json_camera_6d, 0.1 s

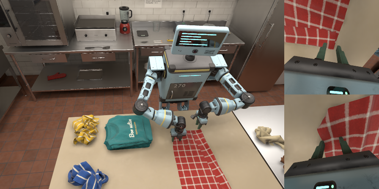R 270 358 1368, -2 76 65, 99 -6 10, 48. L 444 247 1374, -3 75 66, -11 -66 74, 32. Base. Camera 2004, 3 -75 -67
{"right": {"position": [0.270, 0.358, 1.368], "rotation": [-0.118, -0.653, 0.749, 0.993, -0.059, 0.104], "gripper": 0.048}, "left": {"position": [0.444, 0.247, 1.374], "rotation": [-0.993, 0.051, -0.104, -0.112, -0.659, 0.744], "gripper": 0.032}, "base": [0.000, 0.000, 0.000]}

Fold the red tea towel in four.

{"right": {"position": [0.270, 0.361, 1.370], "rotation": [-0.118, -0.653, 0.748, 0.993, -0.060, 0.103], "gripper": 0.048}, "left": {"position": [0.444, 0.248, 1.374], "rotation": [-0.993, 0.051, -0.104, -0.112, -0.659, 0.744], "gripper": 0.032}, "base": [0.000, 0.000, 0.000]}
